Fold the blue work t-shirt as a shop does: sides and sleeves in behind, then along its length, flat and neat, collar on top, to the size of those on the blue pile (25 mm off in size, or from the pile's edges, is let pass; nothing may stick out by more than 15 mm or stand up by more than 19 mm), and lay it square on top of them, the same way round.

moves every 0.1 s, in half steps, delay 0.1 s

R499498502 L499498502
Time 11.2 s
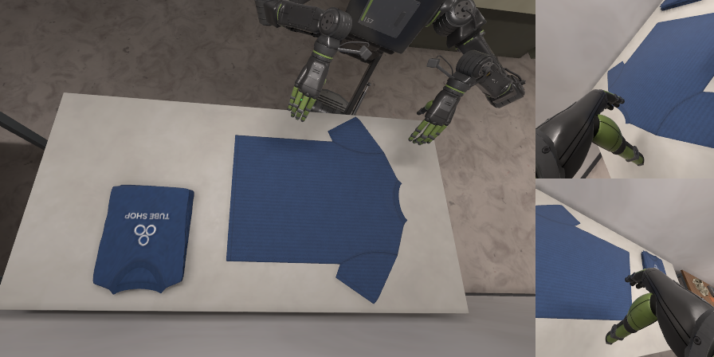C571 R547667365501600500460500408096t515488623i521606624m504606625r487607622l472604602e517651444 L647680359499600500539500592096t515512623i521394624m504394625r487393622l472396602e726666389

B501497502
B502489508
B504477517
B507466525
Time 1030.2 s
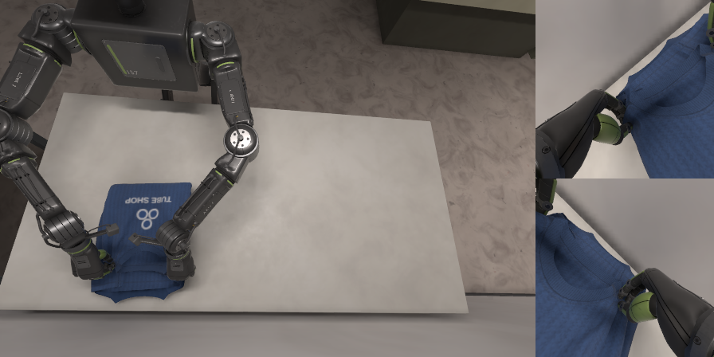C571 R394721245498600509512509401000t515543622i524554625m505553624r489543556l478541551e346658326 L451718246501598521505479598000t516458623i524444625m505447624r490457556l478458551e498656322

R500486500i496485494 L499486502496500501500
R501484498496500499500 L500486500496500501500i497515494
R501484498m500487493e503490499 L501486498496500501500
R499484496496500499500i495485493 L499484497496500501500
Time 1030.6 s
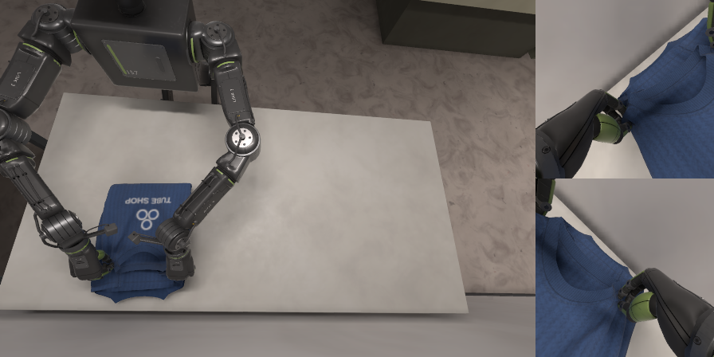C571 R394719244499600507512507401000t515543623i525553625m504553624r489543556l478541551e346656326 L452716246501598518505482598000t516456622i525444625m503450623r490457556l478458551e499655323

R500482494 L499484497494500500500
R498480493496498501500t504526487 L501484498494500500500m502510495
R498482493496498501500i497484493 L501486496494500500500
R498484493496498501500 L498486493491502501500
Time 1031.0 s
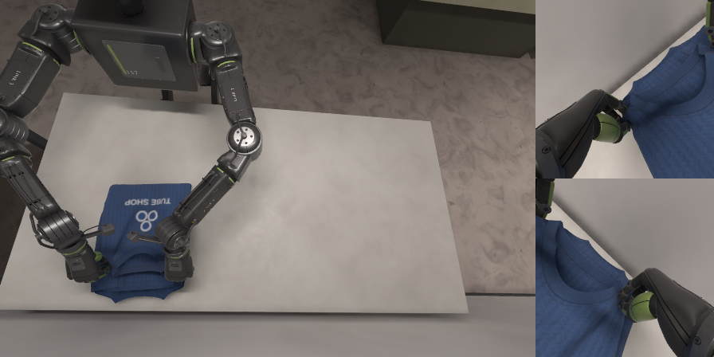C571 R394715242499600504513504401000t514543623i523554626m502551624r489543556l478541551e346654326 L452713244501599514505486599000t516455622i526444626m502451623r490457556l478458551e500653323

R499486491494498498500 L499488491491502501500i494516493m503508495
R500486489 L499488491494500500500t502476488
R499488491496500499500 L498490493494500500500
R500490494 L498492493t501476488i497519493m498511494
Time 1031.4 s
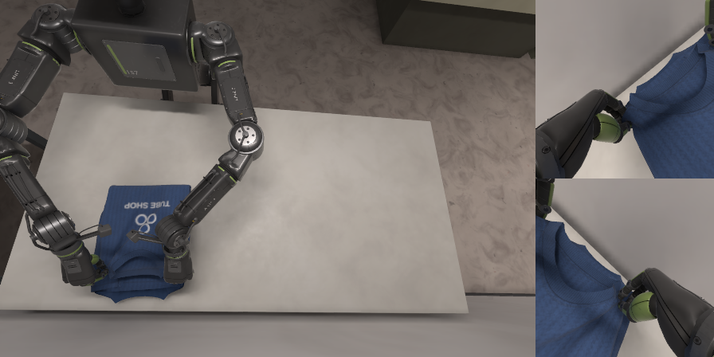C571 R394713240500600501514501401000t514543623i523554626m502551624r489543556l478541551e346654325 L451711242500600509506491599000t518455622i523443626m507450624r490457556l478458551e500653323

R499494497497500501500 Li497519492
L499496502i497520492
Lt500474487
hold
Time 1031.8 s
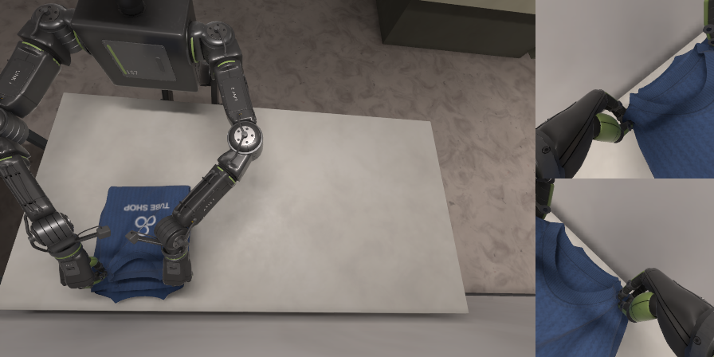C571 R394712238500600500514500401000t514543623i523554626m502551624r489543556l478541551e347654325 L451710241500600507506493600000t520456623i525443626m508450624r490457556l478458551e500653323

Lm497512493
hold
hold
Lm500503498
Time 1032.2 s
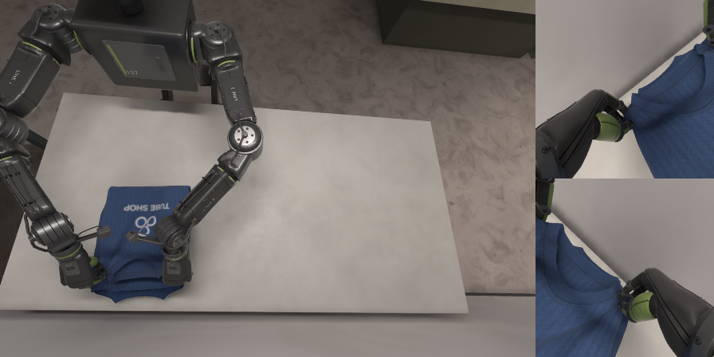C571 R394712239500600500514500401000t514543623i523554626m502551624r489543556l478541551e347654325 L451710241500600507506493600000t521454623i528443626m505460619r490457556l478458551e500653323

hold
hold
hold
hold
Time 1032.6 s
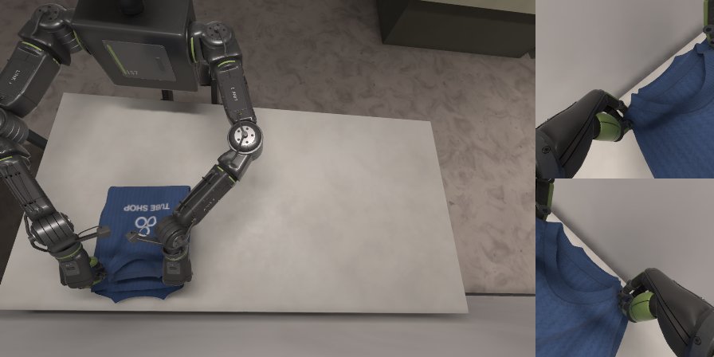C571 R394712239500600500514500401000t514543623i523554626m502551624r489543556l478541551e347654325 L451710241500600507506493600000t521454622i528443627m505460619r490457556l478458551e500653323

hold
R500496500 L498498499497502501500
R499496497498498499500 L499496497496502501500
R498496495496498499500 L499496496
R496496494496500499500 L498496495496500501500
R498496495496500499500 L496498494494502500500
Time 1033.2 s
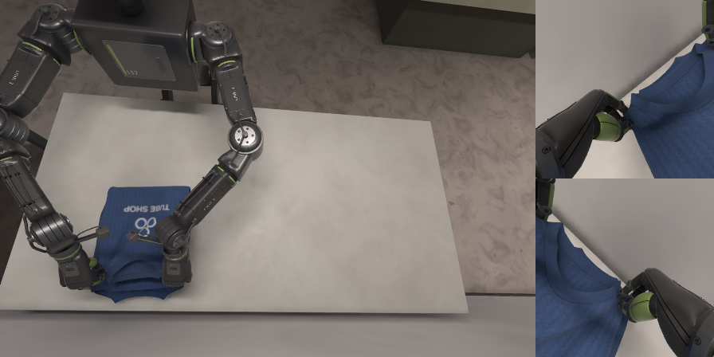C571 R393712237500600498515498401000t514543623i523554626m502551624r489543556l478541551e347654325 L451710240500600505507495600000t521454622i528443627m505460619r490457556l478458551e500653323

R498496493496500499500 L498498493494502500500
R498496493496500501500 L498496493494502500500
R498496493496498501500 L498496493
R497496490496498499500 L498498493496500501500
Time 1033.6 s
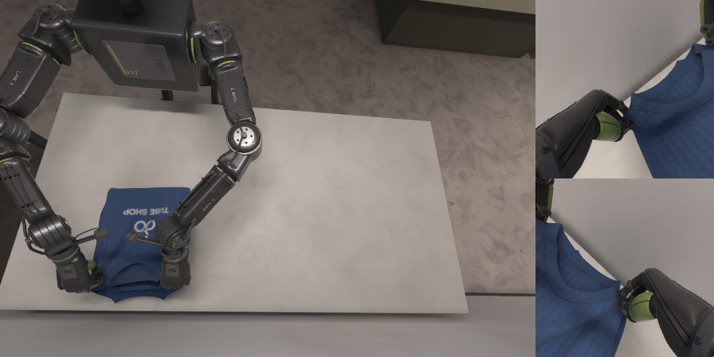C571 R393712235500600495515495401000t514543623i523554626m502551624r489543556l478541551e347655325 L450710237500600501509499600000t521454622i528443627m505460619r490457556l478458551e499654323

R497496490494500498500 L498498493493500502500
R498496493 L498496493493502502500
R496496494496500501500 L498496493494502500500
R498496493496500501500 L498496493
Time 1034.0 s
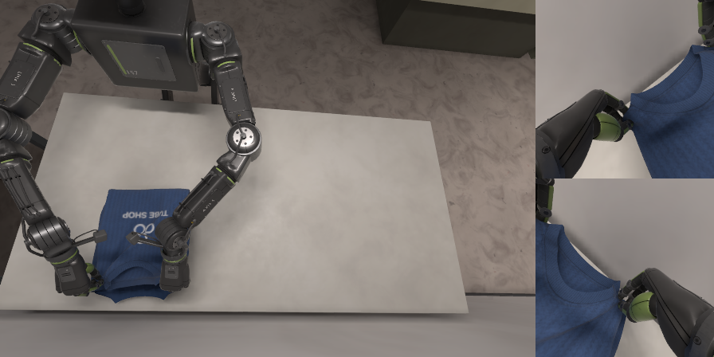C571 R392711232501600493515492401000t514543623i523554626m502551624r489543556l478541551e348655325 L450710235499600497509503600000t521454622i528443627m505460619r490457556l478458551e499654323

R498496495496500499500 L498498495496500501500
R498496495496498499500 L498496495496502501500
R497496497 L499496497496502501500
hold
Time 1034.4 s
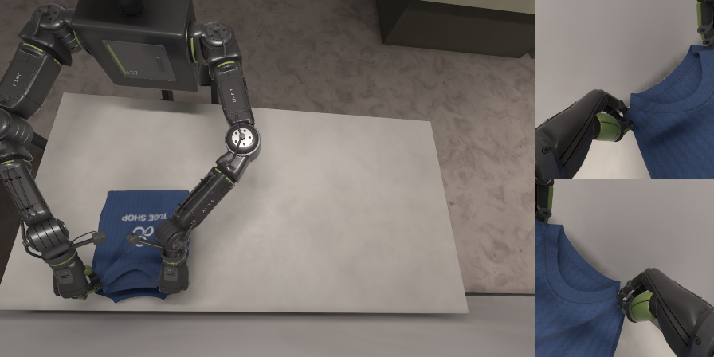C571 R392711230502599490516490402000t514543623i523554626m502551624r489543556l478541551e349656325 L449710233499600494510506599000t521454622i528443627m505460619r490457556l478458551e498655322

L499498502
hold
R499498502
hold
hold
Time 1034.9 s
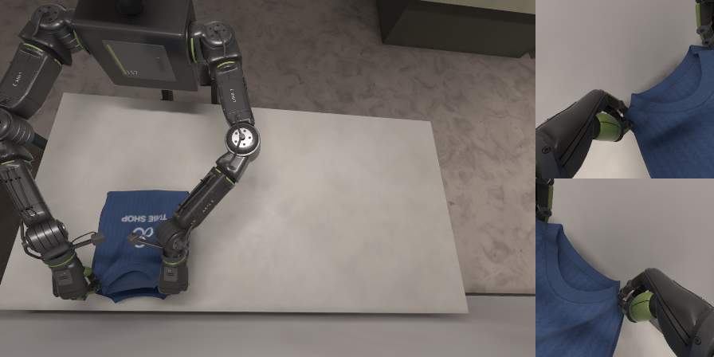C571 R392711230502599490516490402000t514543623i523554626m502551624r489543556l478541551e349656325 L449710233499600493510507599000t521454622i528443627m505460619r490457556l478458551e498655322

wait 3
R501500503 L500500500498500499500e492496497
R500504500498500499500 L501504498
R501508498 L501508496498500499500
R501508496498500499500 L501510496496500501500
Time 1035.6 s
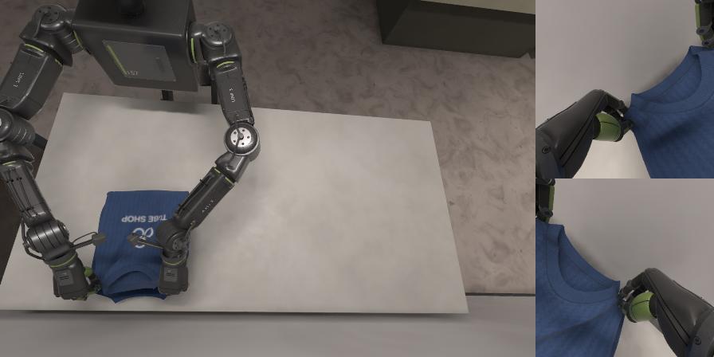C571 R392712230502599489516489402000t514543623i523554626m502551624r489543556l478541551e349657325 L449711232499600492510508599000t521454622i528443627m505460619r490457556l478458551e498655322

R501510496 L501512496
R501512496497500501500 L503512497496500501500
R501512498496500501500 L501512498
R500512500 L503512499496500501500
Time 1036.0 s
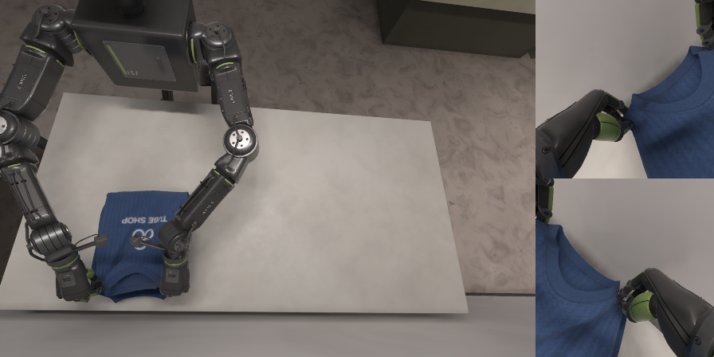C571 R392715228502599488516488402000t514543623i523554626m502551624r489543556l478541551e351659325 L449713231499599489511511599000t521454622i528443627m505460619r490457556l478458551e497657322

R498512499496500499500e509506499 L501512498
R500512500496500499500 L503512499496500501500
R500510500496500499500 L500510500
R500510500 L501510503
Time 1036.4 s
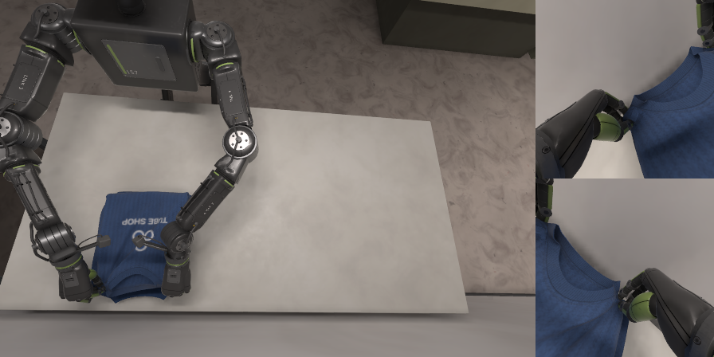C571 R392718227502599485516485402000t514543623i523554626m502551624r489543556l478541551e352660325 L450717230498599487510513599000t521454622i528443627m505459619r490457556l478458551e497658322

L499504502498500499500
R501500504
hold
R499498504
